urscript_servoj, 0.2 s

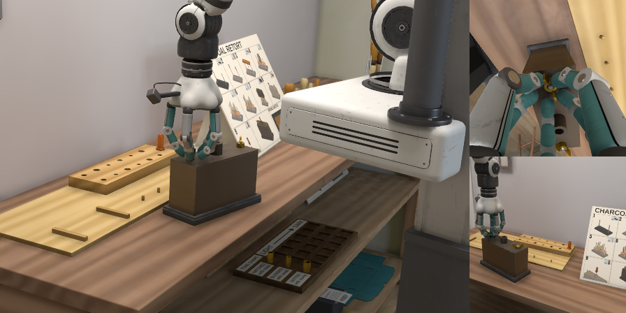R joints -12 25 128 0 27 77, 456 86 141, 0 0 -100, 42 -91 0, 24, tips 0 -20 147, 20 -6 147, 12 16 147, -11 16 147, -20 -6 147. Torso joints 745. Base. Camera -531 1188 580, 60 -75 -29, -77 -64 6
servoj([-0.2107, 0.4370, 2.2310, 0.0042, 0.4736, 1.3429])
rq_move(217)
set_thumb([0.000, -0.020, 0.147])
set_index([0.020, -0.006, 0.147])
set_middle([0.012, 0.016, 0.147])
set_ring([-0.011, 0.016, 0.147])
set_little([-0.020, -0.006, 0.147])
set_torso([0.745])
set_base([0.000, 0.000, 0.0000])

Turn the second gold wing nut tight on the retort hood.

servoj([-0.2175, 0.4379, 2.2333, 0.0042, 0.4711, 1.7947])
set_index([0.019, -0.006, 0.147])
set_middle([0.010, 0.016, 0.147])
set_ring([-0.011, 0.015, 0.147])
set_little([-0.019, -0.006, 0.147])
set_base([0.000, 0.000, -0.0003])
